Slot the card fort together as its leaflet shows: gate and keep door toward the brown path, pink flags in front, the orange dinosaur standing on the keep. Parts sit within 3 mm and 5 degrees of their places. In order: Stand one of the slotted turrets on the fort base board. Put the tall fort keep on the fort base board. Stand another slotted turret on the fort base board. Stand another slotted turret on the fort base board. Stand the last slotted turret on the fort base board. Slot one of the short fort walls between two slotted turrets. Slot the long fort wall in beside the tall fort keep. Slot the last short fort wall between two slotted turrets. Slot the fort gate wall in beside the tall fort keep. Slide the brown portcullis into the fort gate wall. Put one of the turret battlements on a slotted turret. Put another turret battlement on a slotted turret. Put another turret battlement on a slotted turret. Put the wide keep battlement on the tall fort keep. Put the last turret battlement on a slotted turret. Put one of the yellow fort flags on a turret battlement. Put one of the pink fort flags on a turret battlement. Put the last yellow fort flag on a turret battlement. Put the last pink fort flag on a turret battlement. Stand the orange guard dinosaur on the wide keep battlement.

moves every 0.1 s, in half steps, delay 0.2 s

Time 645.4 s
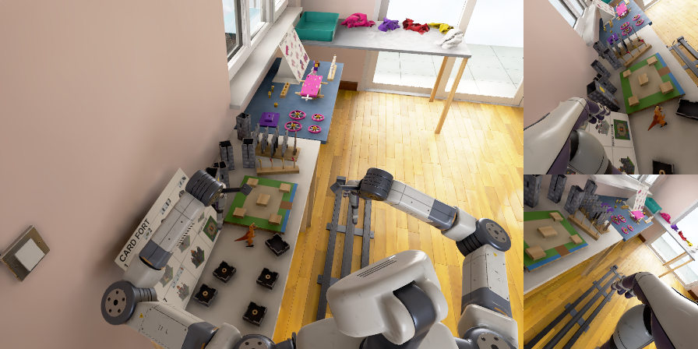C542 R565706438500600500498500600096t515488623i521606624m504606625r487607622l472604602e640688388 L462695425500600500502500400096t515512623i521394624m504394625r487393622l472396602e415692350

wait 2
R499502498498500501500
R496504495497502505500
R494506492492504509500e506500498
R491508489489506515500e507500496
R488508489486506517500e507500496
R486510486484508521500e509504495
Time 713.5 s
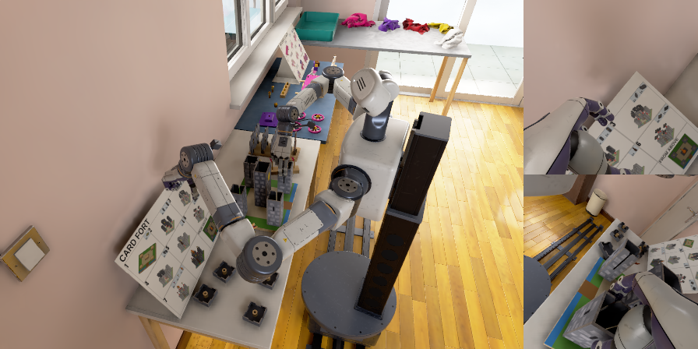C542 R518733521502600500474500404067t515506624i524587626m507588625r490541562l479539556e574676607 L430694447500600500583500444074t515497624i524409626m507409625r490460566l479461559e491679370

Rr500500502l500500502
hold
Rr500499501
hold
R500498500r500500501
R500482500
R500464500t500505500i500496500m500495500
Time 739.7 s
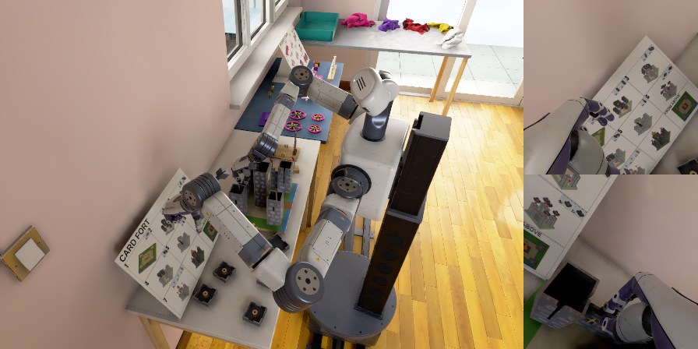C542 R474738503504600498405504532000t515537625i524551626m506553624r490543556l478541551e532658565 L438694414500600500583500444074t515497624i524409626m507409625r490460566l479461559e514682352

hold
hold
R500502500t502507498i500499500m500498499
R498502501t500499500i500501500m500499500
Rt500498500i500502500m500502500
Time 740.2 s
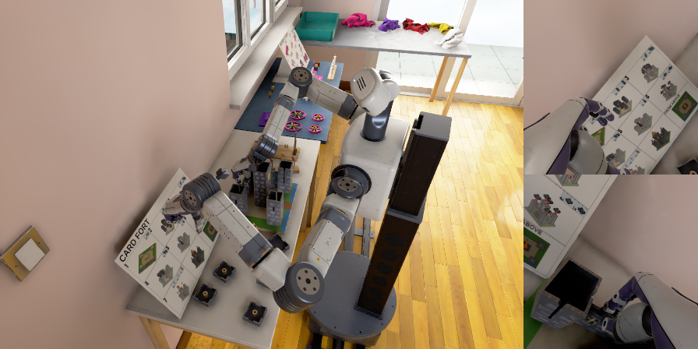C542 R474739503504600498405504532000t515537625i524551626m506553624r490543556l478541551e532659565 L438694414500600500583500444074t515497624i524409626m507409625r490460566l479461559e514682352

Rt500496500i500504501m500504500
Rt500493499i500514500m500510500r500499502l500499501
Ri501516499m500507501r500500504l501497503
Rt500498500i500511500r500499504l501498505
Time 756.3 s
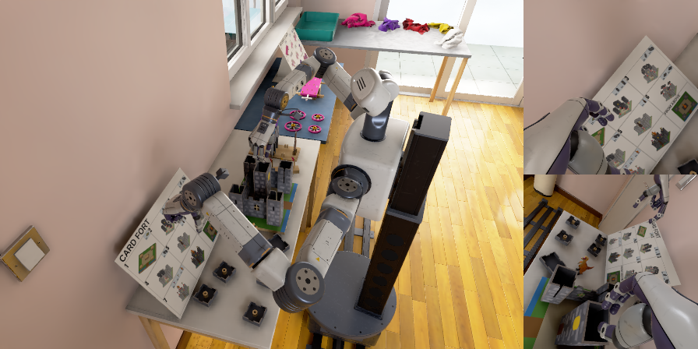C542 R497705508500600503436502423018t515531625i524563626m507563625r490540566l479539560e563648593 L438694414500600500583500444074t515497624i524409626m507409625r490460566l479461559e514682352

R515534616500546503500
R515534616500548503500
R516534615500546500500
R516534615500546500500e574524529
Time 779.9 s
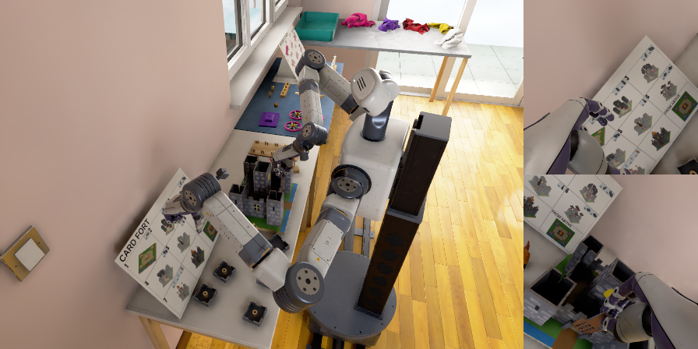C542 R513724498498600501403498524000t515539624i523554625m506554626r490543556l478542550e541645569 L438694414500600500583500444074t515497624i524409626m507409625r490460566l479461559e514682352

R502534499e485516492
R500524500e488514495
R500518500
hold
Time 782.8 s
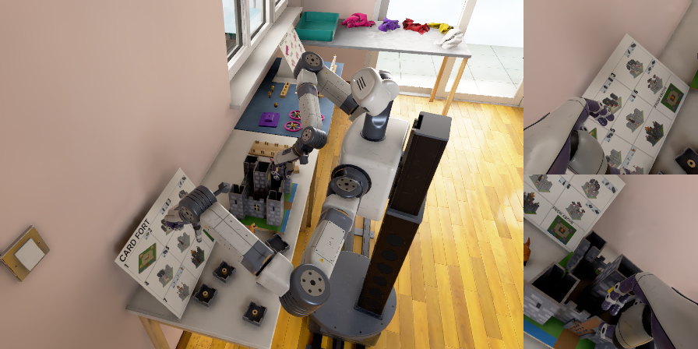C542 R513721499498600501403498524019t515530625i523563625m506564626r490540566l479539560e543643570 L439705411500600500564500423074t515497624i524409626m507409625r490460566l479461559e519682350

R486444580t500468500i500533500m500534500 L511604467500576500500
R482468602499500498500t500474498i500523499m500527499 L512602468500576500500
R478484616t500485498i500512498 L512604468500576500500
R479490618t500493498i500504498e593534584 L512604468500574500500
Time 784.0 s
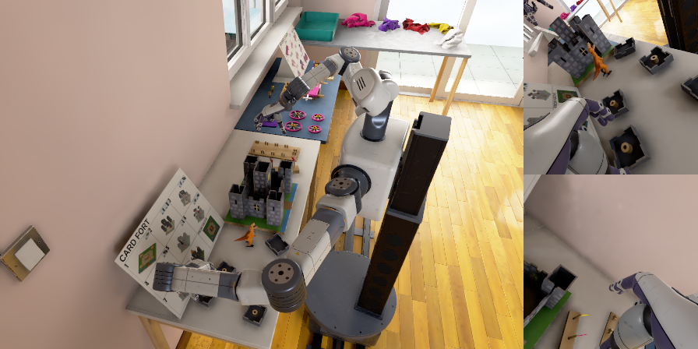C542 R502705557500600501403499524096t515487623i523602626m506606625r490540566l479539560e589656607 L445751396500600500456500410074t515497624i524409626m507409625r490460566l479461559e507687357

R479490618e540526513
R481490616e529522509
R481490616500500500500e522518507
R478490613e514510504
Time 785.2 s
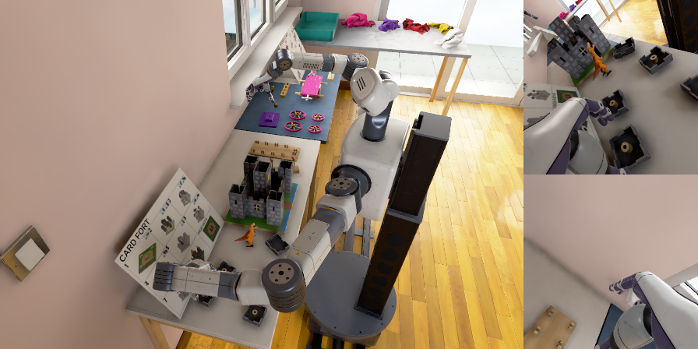C542 R492700609500600500403500524096t515487623i523602626m506606625r490540566l479539560e598664610 L445751396500600500456500410074t515497624i524409626m507409625r490460566l479461559e507687357

L499514498
L499530498
L499544498
L500544500t500494500i500504500m500505500
L500538500
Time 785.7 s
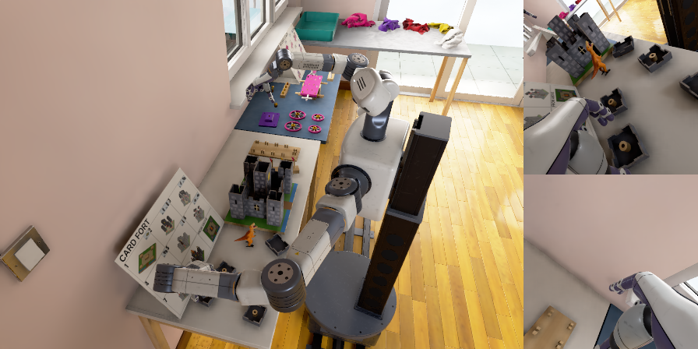C542 R493700609500600500403500524096t515487623i523602626m506606625r490540566l479539560e598664610 L445755396501600500456500410074t515497624i524409626m507409625r490460566l479461559e506687357

L502530499t500494500i500504500m500505500
L500520500501500502500t500495500i500504500m500505500
L500512500t500495500i500504500m500505500
L500506500t500495500i500504500m500505500
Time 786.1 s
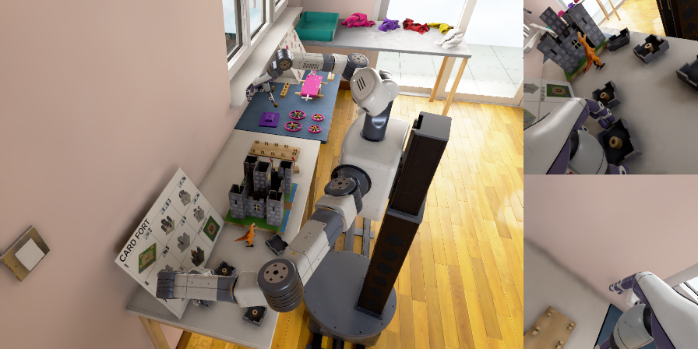C542 R493700609500600500403500524096t515487623i523602626m506606625r490540566l479539560e598664610 L445762395501600500456500410062t515491624i523413626m507414625r490460566l479461559e505689358

Lt500501500i500505500m500501500
L500502500i500505500
Lt500497500i500501500m500502500
L500502500t500490500m500504499r500499498l500499498
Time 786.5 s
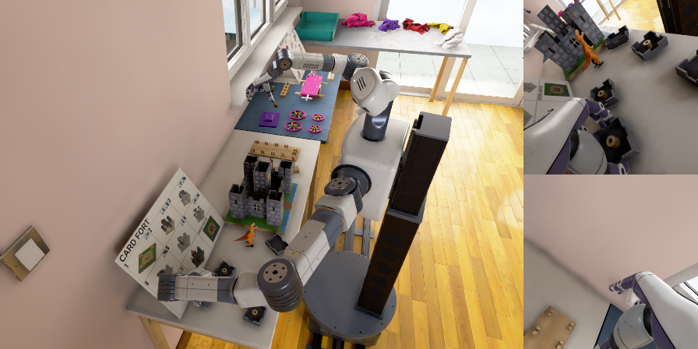C542 R493700609500600500403500524096t515487623i523602626m506606625r490540566l479539560e598664610 L445763396500600500456500410057t515490624i524418626m507417626r490460566l479461559e504689358

Lt501488499i500501500m500504499r500500497l501500497
Li500503500m500505499r500500497l501499497
Lt501491499r500500497l501499498
Li500505499r500500497l500500498
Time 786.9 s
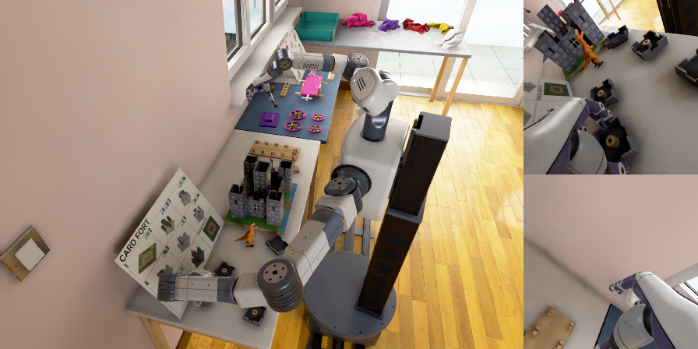C542 R493700609500600500403500524096t515487623i523602626m506606625r490540566l479539560e598664610 L445763395500600500456500410055t515487624i524417626m507418625r490460563l479461557e504689358

Lr500500497l500500498
hold
L501490502i499504500r500500497l500499498
L501468504
L505446515
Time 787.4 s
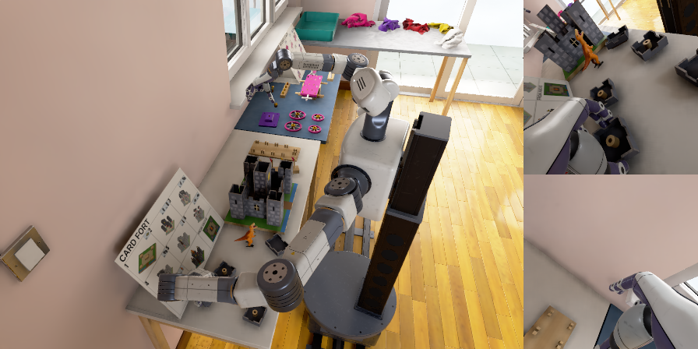C542 R493700609500600500403500524096t515487623i523602626m506606625r490540566l479539560e598664610 L445763396500600500456500410054t515487624i524418625m507418625r491460560l479460554e505689358

L509432532500498500500t500492499r499499499l500499498
L515432558500496500500
L523440583500494500500
L529448602502494499500t500491500r500499499
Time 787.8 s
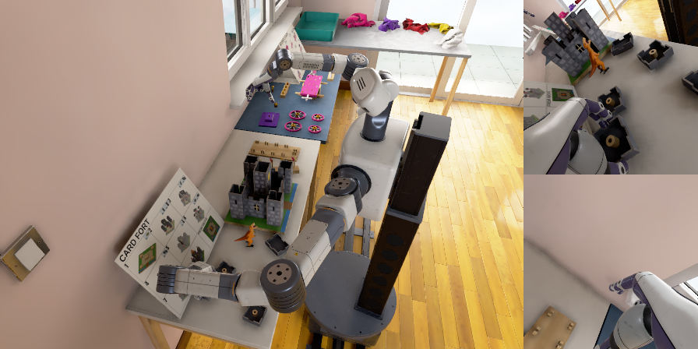C542 R493700609500600500403500524096t515487623i523602626m506606625r490540566l479539560e598664610 L446753400500600500456500410054t515488624i523418625m507418625r490460557l478459552e507687356

L531452607502494499500
L530452609502494499500
L530452609500492500500i500503500r500498499e479494513
Re502496499 L528454607500492500500e474492519
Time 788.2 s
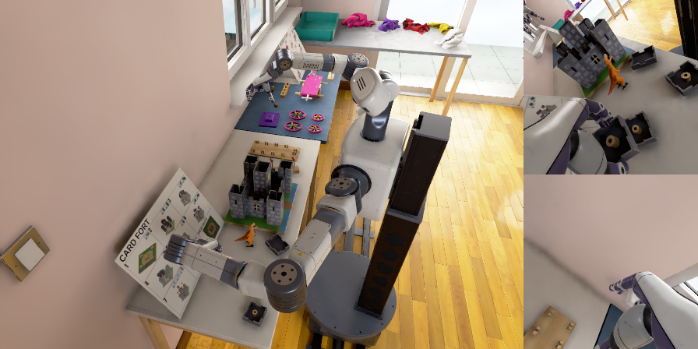C542 R493700609500600500403500524096t515487623i523602626m506606625r490540566l479539560e598664610 L452742419500600500460500408054t515488624i523418625m507418625r490459557l478458551e506686357

L530454609502494499500e468492524
L530454609502494499500
L530452609502494499500
L530452606500492500500
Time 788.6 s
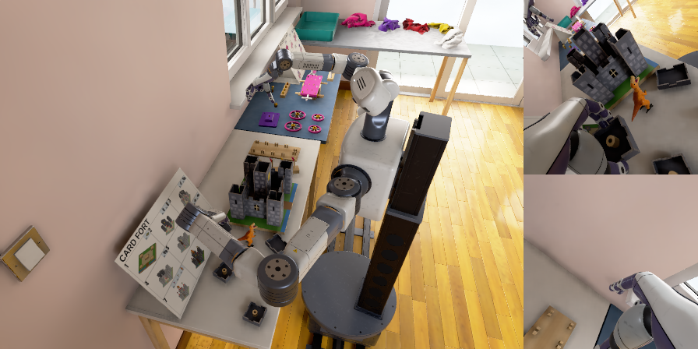C542 R493700609500600500403500524096t515487623i523602625m506606625r490540566l479539560e598663610 L457733440500600500464500407054t515487625i523418625m507418625r490457556l478458551e500685362

L531452607500494500500
L530452609501494502500e452486554
L530454609503494500500e450478561
L528462604502492499500
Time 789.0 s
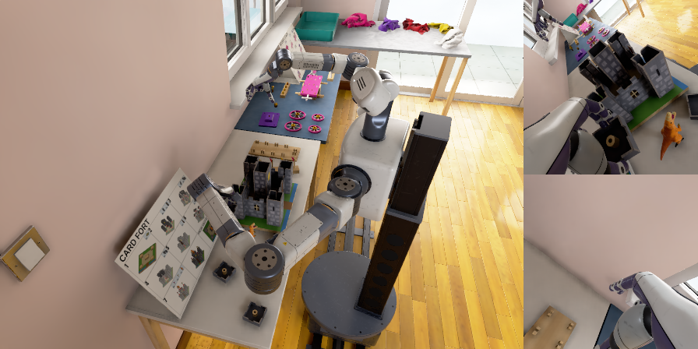C542 R493700609500600500403500524096t515487623i523602625m506606625r490540566l479539560e598663610 L463724461500600500469500405054t515487625i523418625m507418625r490457556l478458551e490683371

L529474602500492500500
L523496580
L513520546
L505530515
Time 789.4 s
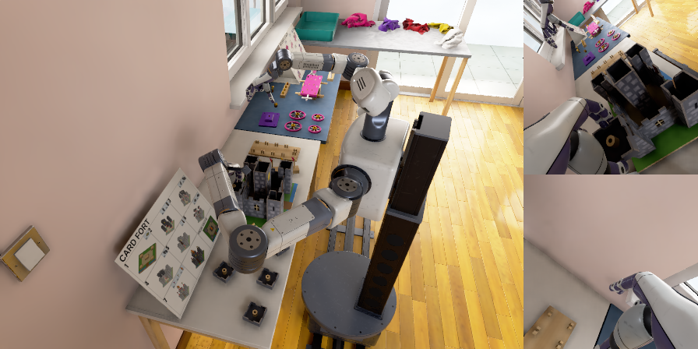C542 R493700609500600500403500524096t515487623i523602625m506606625r490540566l479539560e598663610 L469717482500600500473500404054t515487625i523418625m507418625r490457556l478458551e481680383

L501520502
hold
L500500500
hold
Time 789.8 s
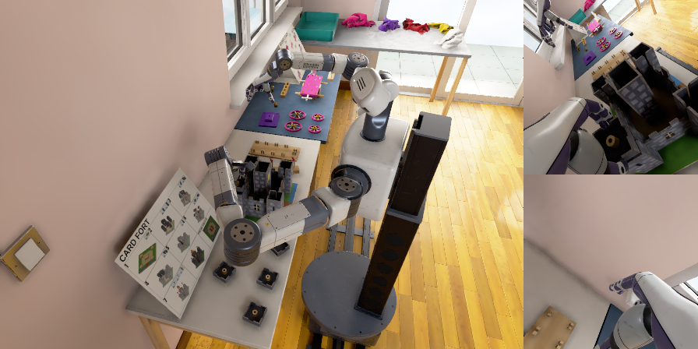C542 R492700609500600500403500524096t515487623i523602625m506606625r490540566l479539560e598663610 L470721485500600500473500404054t515487625i523418625m507418625r490457556l478458551e481681385

hold
L497504500
L497508500
L497512500
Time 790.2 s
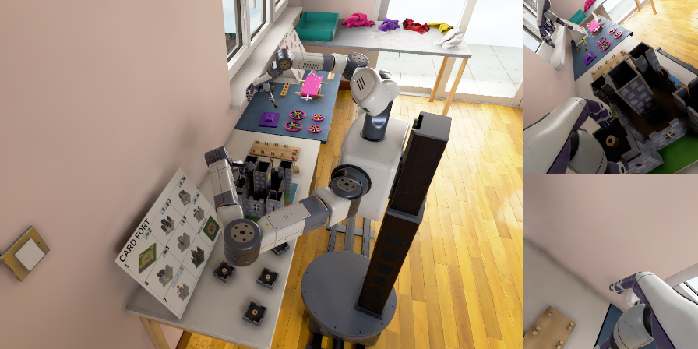C542 R493700609500600500403500524096t515487623i523602625m506606625r490540566l479539560e598663610 L470721486500600500473500404054t515487625i523418625m507418625r490457556l478458551e481682385

L498512501498502501500
L498512501
L500512500
L499512498
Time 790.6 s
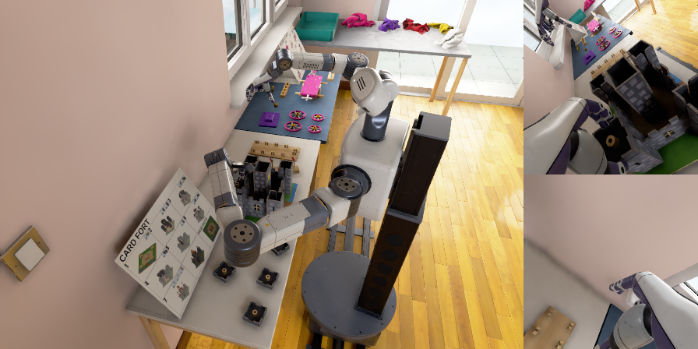C542 R493700609500600500403500524096t515487623i523602625m506606625r490540566l479539560e598663610 L469723486500600500473499404054t515487625i523418625m507418625r490457556l478458551e480682385

L499512498
Lt499491499
hold
hold
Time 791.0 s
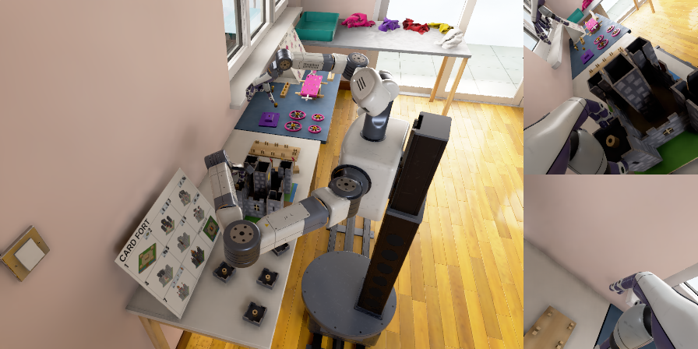C542 R493700609500600500403500524096t515487623i523602625m506606625r490540566l479539560e598663610 L469726486499600499473499404054t515487625i523418625m507418625r490457556l478458551e480683385

Lt500496500i500502500m500502500
Lt501500500i500501500m500501500
Lt500502500i500498500m500498500
Lt500504500i500495500m500496500
Lt500508500i500492500m500492500r500501502l500501501
Li500495500m500494500r500503503l501503503
Lt500504500r500501505l500502505
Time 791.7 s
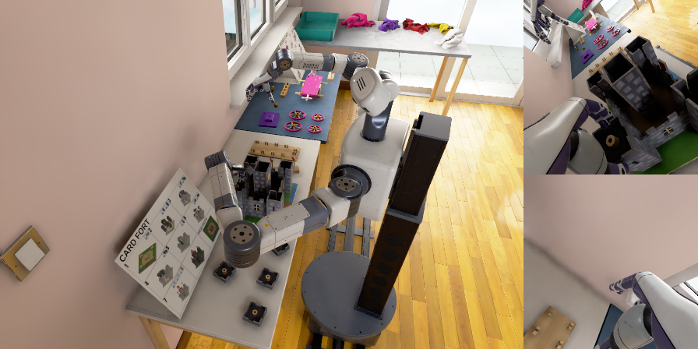C542 R493700609500600500403500524096t515487623i523603625m506606625r490540566l479539560e598663610 L469726485499600499473499404065t515493625i524412625m507413625r490457556l478459551e480683385

Lr500501504
Ll500500502
Lr500500502l501500502
Lr500500502
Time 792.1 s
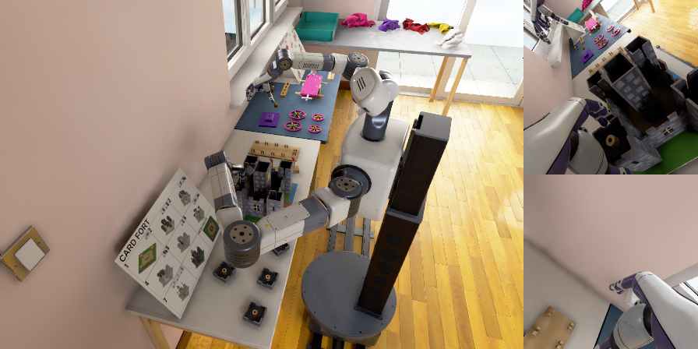C542 R493700609500600500403500524096t515487623i523603625m506606625r490540566l479539560e598663610 L469726485499600499473499404071t515497625i524410625m507410625r490459562l479461557e480683385

Lr500500502
Lr500500502l500500502
Lr500500502
Lr500500502l500500502
L500496500
L500480500
L502458499
L502434496e502474499
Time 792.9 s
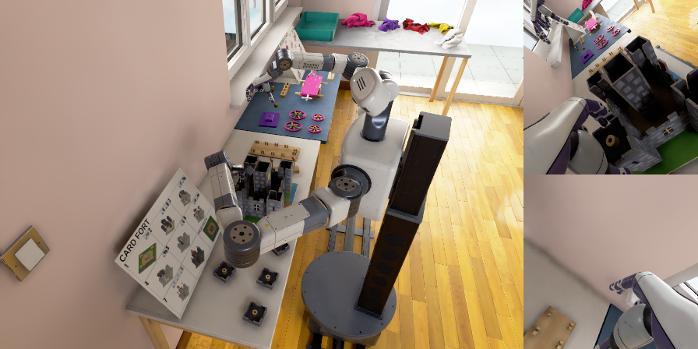C542 R493700609500600500403500524096t515487623i523603625m506606625r490540566l479539560e598663610 L469725485500600499473499404071t515497625i524410625m507410625r490459566l479461560e480683385

L501424486t500501500i500498500m500499500e505468496
L506440458500502500500
L512472424
L515508400500504497500
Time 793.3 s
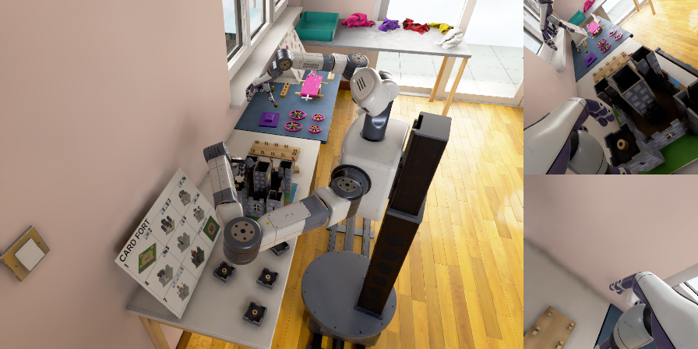C542 R493700609500600500403500524096t515487623i523603625m506606625r490540566l479539560e598664610 L469713484499600500473499404073t515497625i524409625m507410625r490459566l479461560e482678383

L516532395499504498500
L517544394499506498500
L517546396
L517546394500504500500
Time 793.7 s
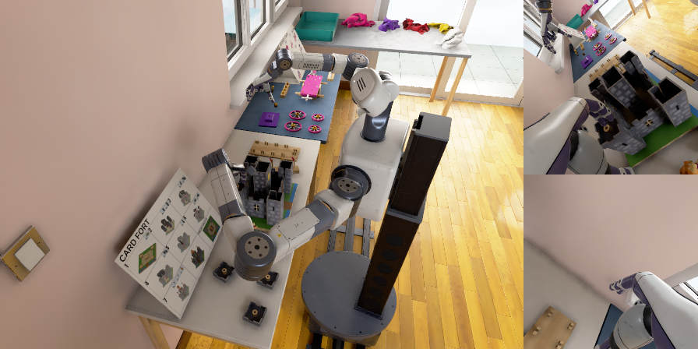C542 R492700609500600500403500524096t515487623i523603625m506606625r490540566l479539560e598664610 L472715465500600500470499405073t515497625i524409625m507409625r490459566l479461560e494682367

L517544394500504500500
L517544394500506500500
L517544394
L517546394499504498500
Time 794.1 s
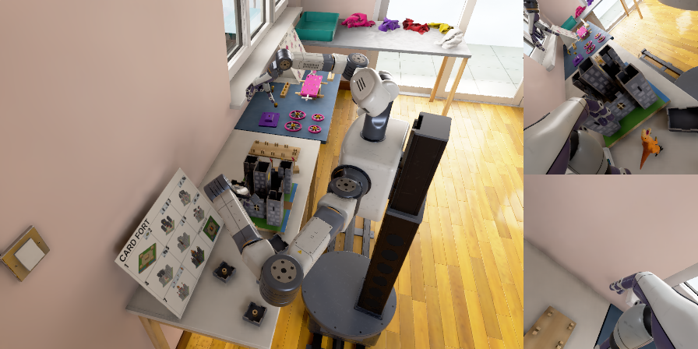C542 R493700609500600500403500524096t515487623i523604625m506606625r490540566l479539560e598664610 L476724444500600500467500406073t515497625i524409625m507409625r490459566l479461560e511684354

L517544394499504498500
L516546395499506498500
L517544396e573498475
L517546394500504500500e570502480
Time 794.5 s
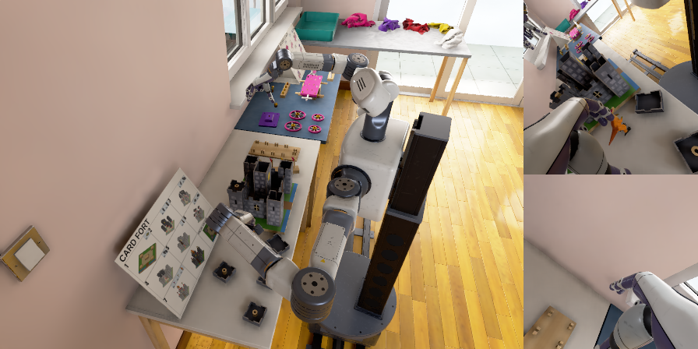C542 R493700609500600500403500524096t515487623i523604625m506606625r490540566l479539560e598664610 L479732424500600500465500407073t515497625i524409625m507409625r490459566l479461560e528683346

L516544395500504500500
L516544395500506500500
L517544396
L517542399499504498500
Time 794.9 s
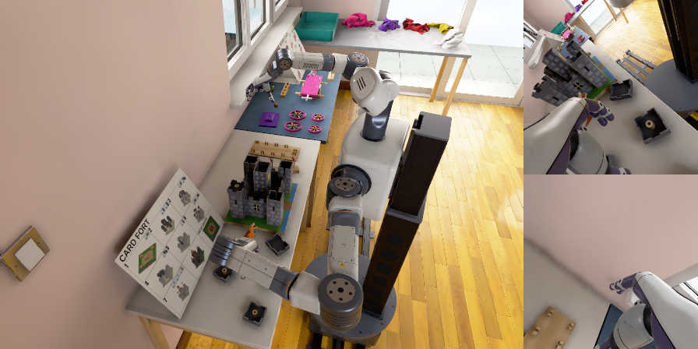C542 R493700609500600500403500524096t515487623i523604625m506606625r490540566l479539560e598663610 L482741403500600501462500408073t515497625i524409625m507409625r490459566l479461560e541682343

L516538408499504498500
L512530427
L507522449498502501500
L503512476
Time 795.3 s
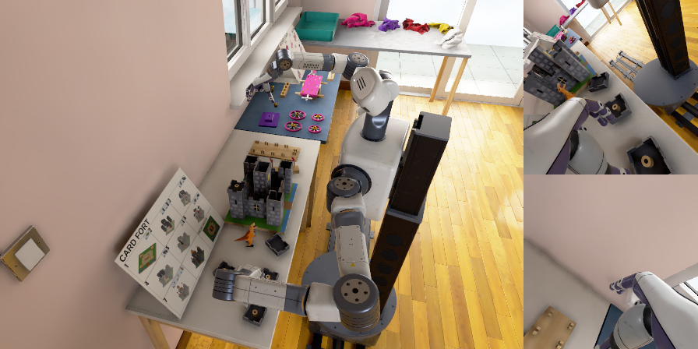C542 R493700609500600500403500524096t515487623i523604625m506606625r490540566l479539560e598663610 L486749384501600501459501409073t515497625i524409625m507409625r490459566l479461560e547681342

L501504492
hold
hold
hold
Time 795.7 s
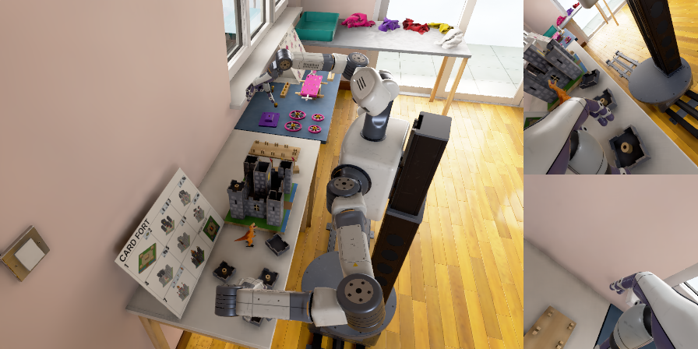C542 R493700609500600500403500524096t515487623i523604625m506606625r490540566l479539560e598663610 L486751379500600500458500409073t515497625i524409625m507409625r490459566l479461560e548681342

L500514500
L499530498
L499542498
L499544498t500496500i500505500m500505500e487512500
L502538499e490512501
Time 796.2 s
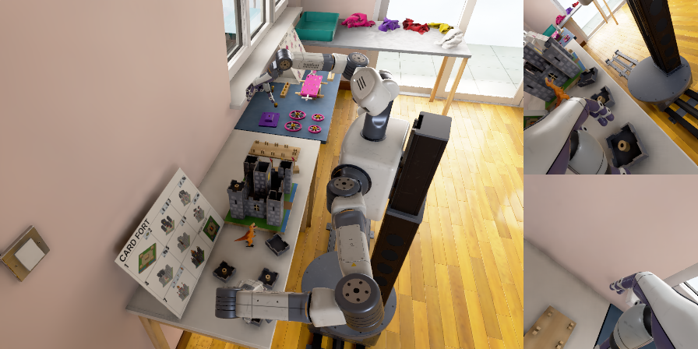C542 R493700609500600500403500524096t515487623i523604625m506606625r490540566l479539560e598663610 L486756379500600500458500409073t515497625i524409625m507409625r490459566l479461560e546681342

L500530500500500500500t500496500i500505500m500505500e493506501
L501518502t500496500i500505500m500505500
L500512500t500496500i500505500m500505500
L500504500t500496500i500505500m500505500
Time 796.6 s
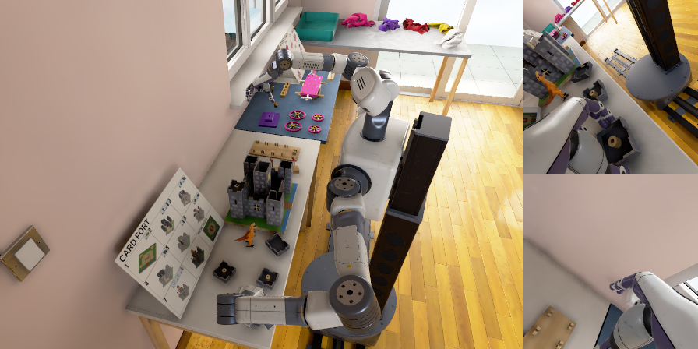C542 R493700609500600500403500524096t515487623i523604625m506606625r490540566l479539560e598664610 L486762379500600500458500409062t515493625i524415625m507416625r490459566l479461560e544683343

Lt500496500i500505500m500505500
L500502500t500501500i500505500m499500500
Lt500497500i500501500m500501500
Lt500491500i500502500m500503499r500500498l500499498
Lt500489500m500504499r500500497l501500497
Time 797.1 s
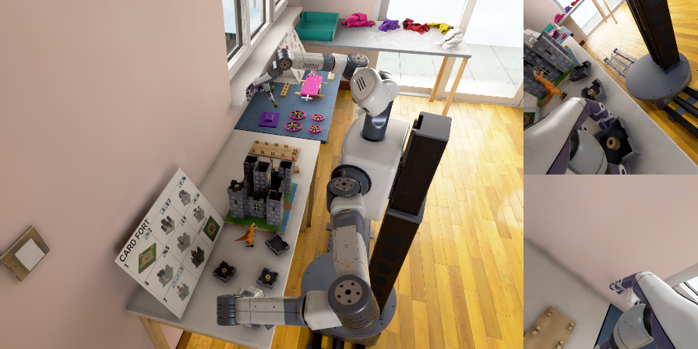C542 R493700609500600500403500524096t515487623i523604625m506606625r490540566l479539560e598663610 L486763379500600500458500409057t515492625i524420625m506419626r490459566l479461560e544683343

Lt500490499i500504500m500505499l501499497
Lr500500497l501499497
Lr500500497
Lr500500497l500500498
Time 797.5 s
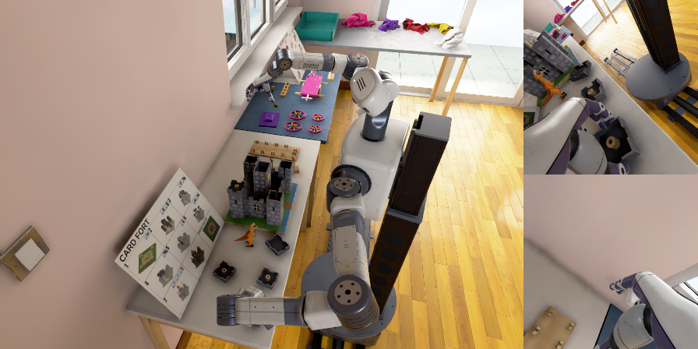C542 R493700609500600500403500524096t515487623i524604625m506606625r490540566l479539560e598663610 L486763379500600500458500409054t515489624i524420626m507420625r490459562l479460556e544683343

hold
L500490500t501491499r500499497l500500498
L500468500
L500442500t501491500r500499497l500499498
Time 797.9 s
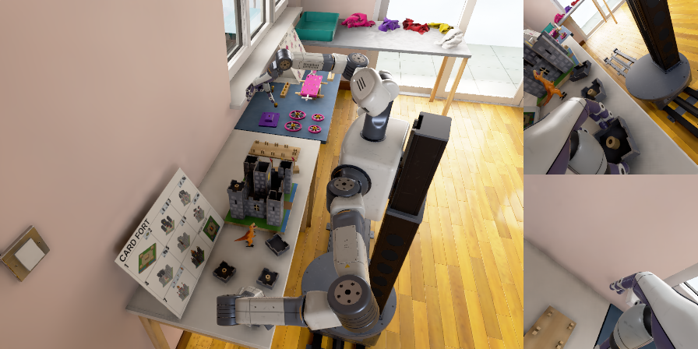C542 R493700609500600500403500524096t515487623i524604625m506606625r490540566l479539560e598663610 L486763379500600500458500409054t515489624i524420626m507420625r490459559l479460554e544683343

L501424502
L502418506
L503418516i499505499r499499499l500499499
L507426539
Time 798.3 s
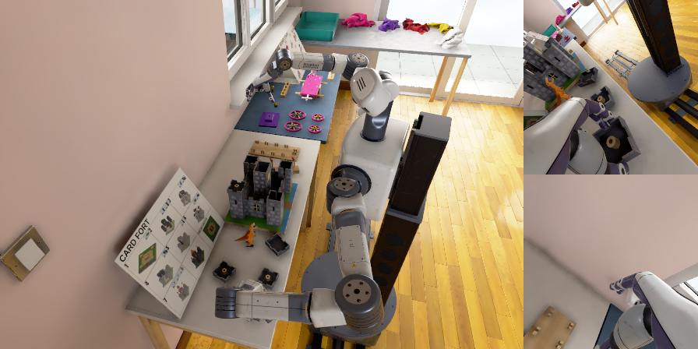C542 R493700609500600500403500524096t515487623i524604625m506606625r490540566l479539560e598663610 L486749379500600500458500409054t515489624i524420626m507420625r490458556l478459552e548681342

L514438569502498499500
L521448595502496499500e496506501
L522462610
L523468617500496500500
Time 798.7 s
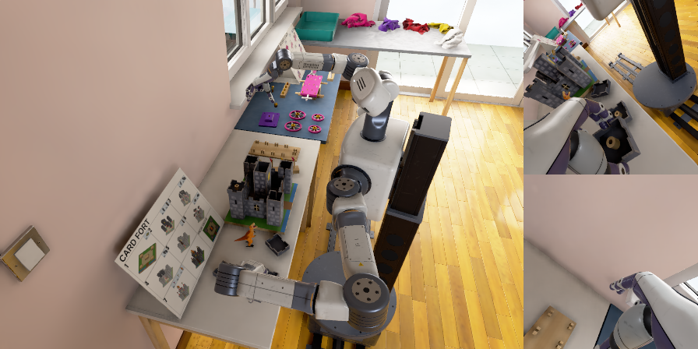C542 R493700609500600500403500524096t515487623i524604625m506606625r490540566l479539560e598663610 L489737391500600500459500409054t515489625i524420625m507420625r490457556l478458551e550681342

L525472618500496500500
L526472620502496499500
L525472618502496499500
L524472621503496500500
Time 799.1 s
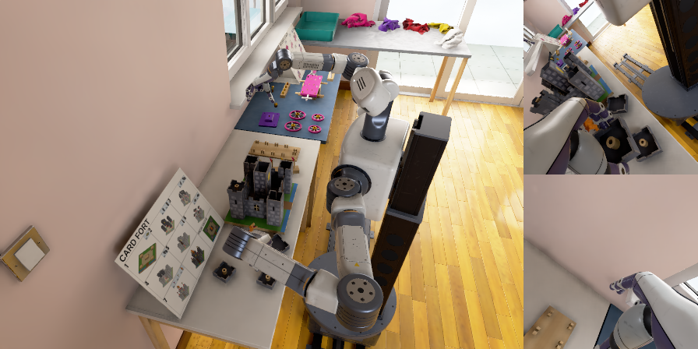C542 R493700609500600500403500524096t515487623i524604625m506606625r490540566l479539560e598663610 L493730414500600499462499408054t515489625i524420625m507420625r490457556l478458551e544681343

L524472621501496502500
L524472621503496500500
L523470620502496499500
L521470621502496499500
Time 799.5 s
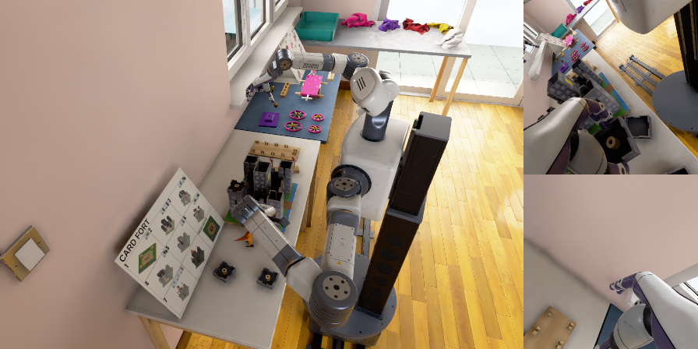C542 R493700609500600500403500524096t515487623i524604625m506606625r490540566l479539560e598663610 L498725437500600499464499407054t515489625i524420625m507420625r490457556l478458551e527682346

L519472621500496500500
Re500500500 L520472619501496502500e376500582
L524472621503496500500
L529470620503494500500
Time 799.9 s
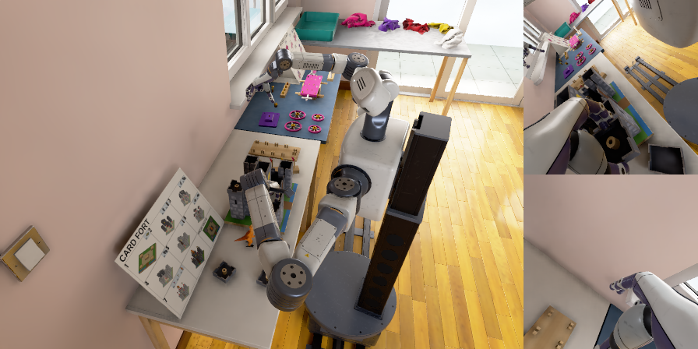C542 R492700609500600501403500524096t515487623i524604625m506606625r490540566l479539560e598663610 L502719460500600499466499406054t515489625i524420625m507420625r490457556l478458551e503683359

L530472619
L532470617500496500500e409470630
L532472617500496500500
L530472616
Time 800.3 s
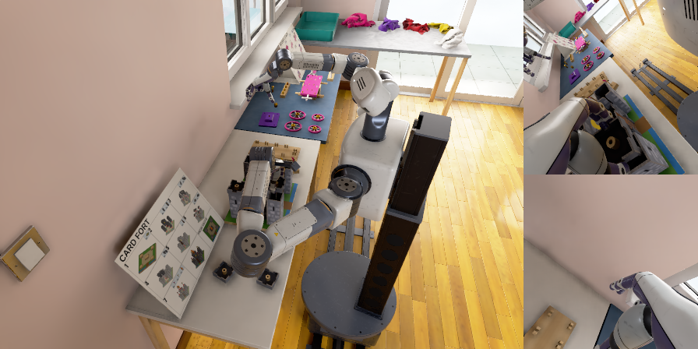C542 R492700609500600501403500524096t515487623i524604625m506606625r490540566l479539560e598663610 L508714484501600500469500405054t515489625i524420625m507420625r490457556l478458551e482680383

L532472617503496500500
L530476616503494500500
L532486615e481466632
L528512597500496500500
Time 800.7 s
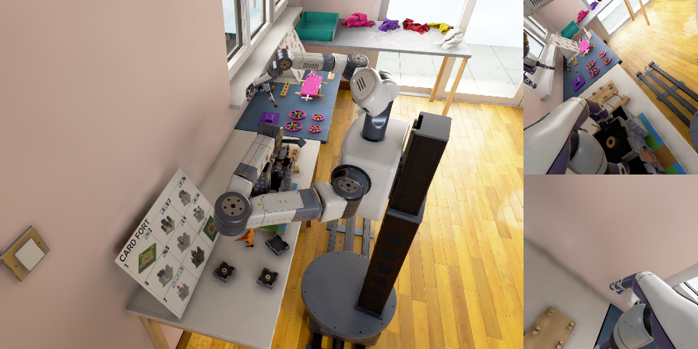C542 R492700609500600500403500524096t515487623i524604625m506606625r490540566l479539560e598663610 L514708507501600500472500404054t515489625i524420625m507420625r490457556l478458551e472673410

L519550565
L509572535
L501568510
L498544501
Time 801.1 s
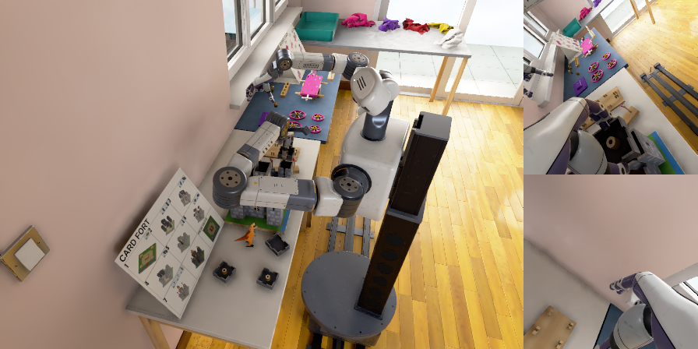C542 R493700609500600500403500524096t515487623i524604625m506606625r490540566l479539560e598663610 L519715521501600499473499404054t515489625i524420625m507420625r490457556l478458551e470673427

L499522498
L500506500
hold
hold
